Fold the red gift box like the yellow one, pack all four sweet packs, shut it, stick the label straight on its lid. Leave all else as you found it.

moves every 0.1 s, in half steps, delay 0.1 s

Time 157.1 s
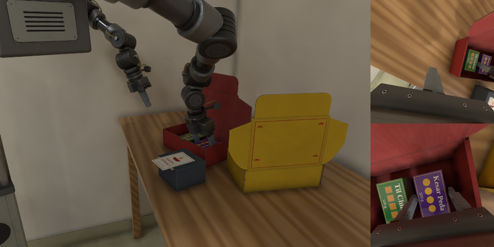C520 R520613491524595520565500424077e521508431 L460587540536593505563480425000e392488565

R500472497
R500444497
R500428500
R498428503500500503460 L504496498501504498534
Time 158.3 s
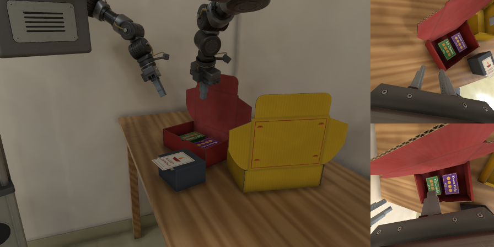C520 R518564501496593536563531428000e536481421 L479573535545587480487484402034e397479565

R498386540516496529500 L578454503509576484500
R508390546517498527500 L593456516508574486500
R528414563515498526500 L603460531507566488500
R547440572513498522500 L602466543506554489500
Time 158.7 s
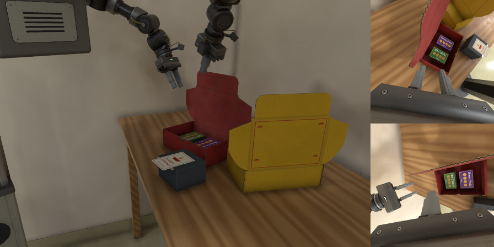C520 R518541509478586546557550434000e539473417 L495564536538585463438493422034e410473560

R538468556508498516500 L571480532504534491500
R517486525504498505500 L531492515
hold
hold
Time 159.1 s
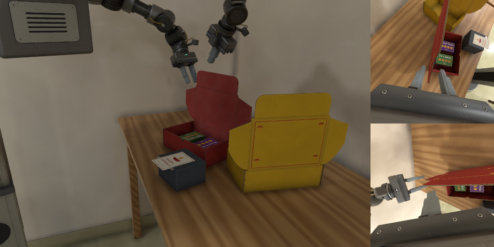C520 R524536518469581549553558438000e536471422 L508560541534584457423498436034e426473550

R497498498
L500500500
hold
R503504502 L504502501
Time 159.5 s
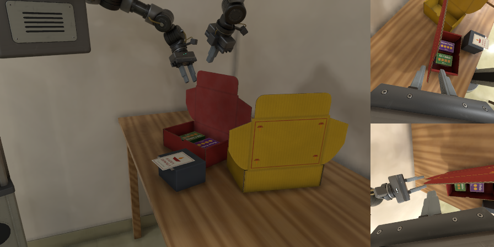C520 R524535518470582549553557438000e536471422 L507560541534584457424498435034e426473550

R502504501 L504500498
L502500497
hold
hold
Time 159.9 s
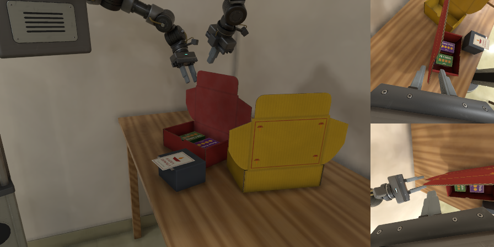C520 R524536518470582549553557438000e536471422 L508560541534584457424498435034e427473549

hold
R497506518 L506516492500500500496
R494512535 L512532484
R490518547 L514544478
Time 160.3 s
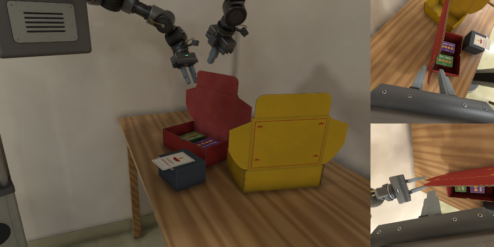C520 R524537521469581549553558438000e534471426 L509563539534584457424498435030e428476548

R493520547 L514544481
R492524544 L514542481
R493528537 L514540481500500500470
R494534525 L509524487
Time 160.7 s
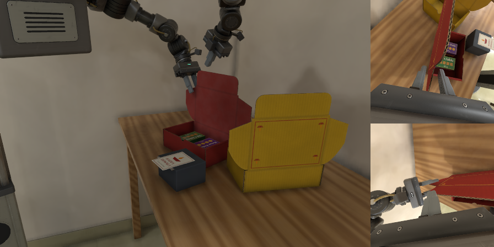C520 R522541529469582549553557438000e529473434 L512571536534584457424498435023e431481545

R495540516 L503510492
R495546506
R493544500
R490518490 L500500500
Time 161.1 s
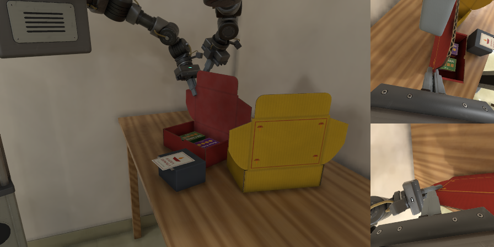C520 R521550532470582549553557438000e524478439 L512573535534584457424498435002e433484543

R483492483
R478486479
R472498477
R471512476
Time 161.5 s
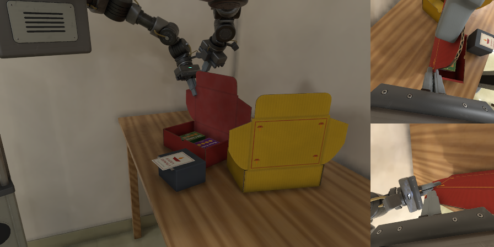C520 R518550529470582550553557438000e527479435 L512573534534584457424499436002e433484543

R467520473
R469534475
R474544478
R479550485
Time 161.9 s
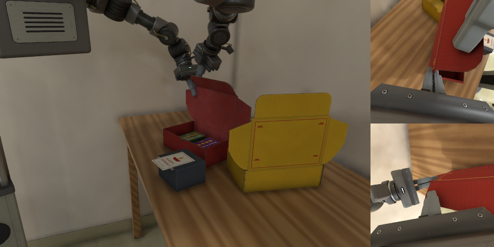C520 R513553525470581550553558438000e531482430 L512573534535584458423499436002e432484544

R484556488
R482558484
R479556482
R485550487
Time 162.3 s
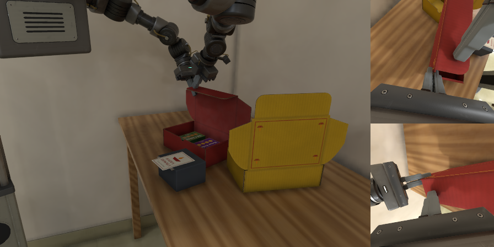C520 R509562522470581550553558438000e531489428 L512573534534584458424499436002e432484543

R495542496
R498514499
R492486494 L502500501499500502516
R505458504e506462505
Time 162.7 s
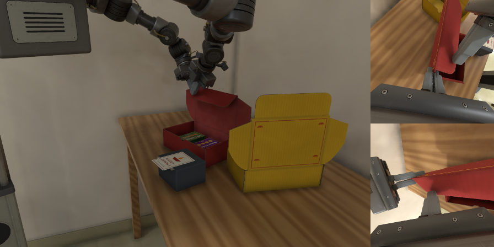C520 R508567521470581550553558438000e531493427 L512573534534584457424498436002e433484543

R523442517e501452516
R541432518
R550436500500496497530 L498500503502500501504
R563448462501480486500 L492500511506500505500
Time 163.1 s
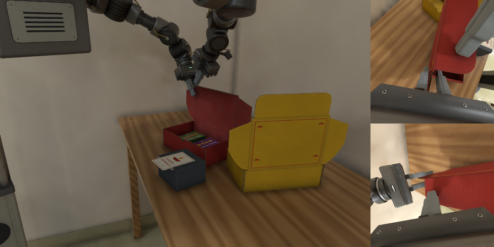C520 R513556523470582549553557438000e532485428 L512573535534584457424498436022e433484543

R571466428503460472500 L484502518511500508500
R575474409504450464500 L479502522514500511500
R577476405507448460500 L478500523515500513500
R577478405507446460500 L477502525515500513500
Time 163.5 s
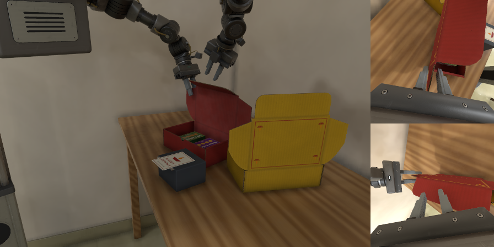C520 R527548509474586544578546457030e537474420 L509574538529589464424499435022e433481543

R576484410506442462500 L478502526513500512500
R575494421503438465500 L478502526514500511500
R571508431504434468500 L479502525514500511500e505494494
R567524443501430471500 L485500517510500507500
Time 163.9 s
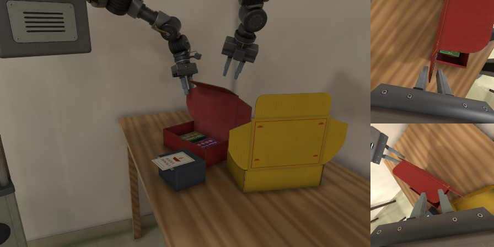C520 R542546492480590538597524495030e543464407 L505574544521594473424499435022e435478542

R563536452501428476500
R557548463498428479500
R554556468500430480500
R537574480500440483500
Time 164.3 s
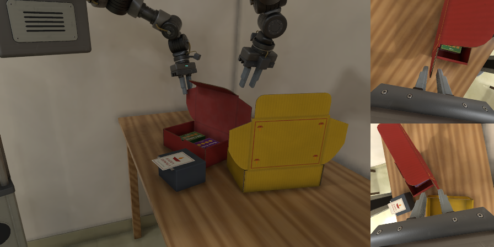C520 R555554482478593528590508543030e542462409 L504574545519595476424499435022e435477541

R520584490499456487500e485564541
R507562498499476494500
R503526500500492497500
hold
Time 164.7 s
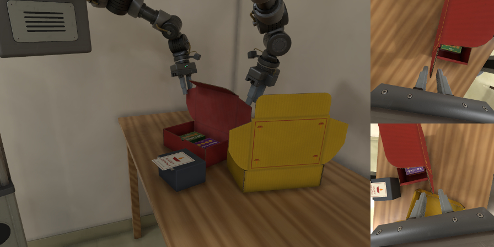C520 R559567480478595522576502565030e539472417 L504574545519595476424499435022e435477541

hold
hold
hold
hold
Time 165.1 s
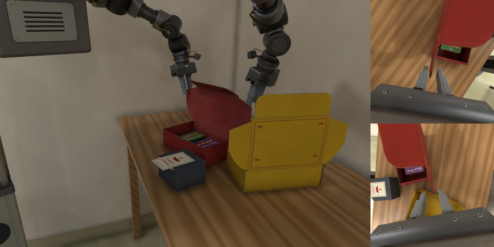C520 R559567480479595522576502565030e539472417 L504574545519595476424499435022e435477541

R497498500 L498500499
hold
R496498499
hold
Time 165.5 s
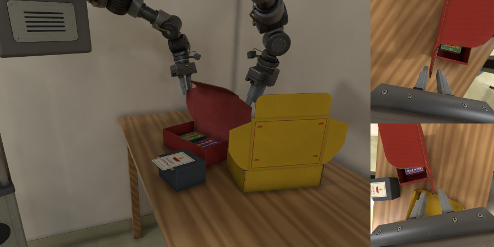C520 R559567480479595522576502565030e539472417 L503574545519595476424499435022e435477542

hold
hold
R496514502500500500494 L502500501499500502503
R491530506500502500500 L502502501
R488540509 L503504500
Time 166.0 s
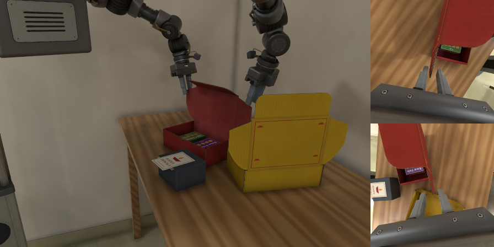C520 R558567480479595522576502565030e539472417 L503574545519595475424498435022e435477541

R491538508500504500472 L501506498500498500475e503514500
R494524505 L500504500
R496510502
hold
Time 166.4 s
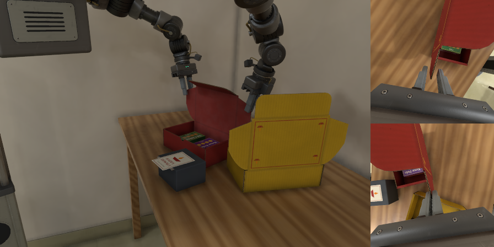C520 R557574482479595523578502563003e538478419 L504575545519595475424498435021e436480541

hold
hold
hold
hold
R496502499500504500500 L498500499500496500500
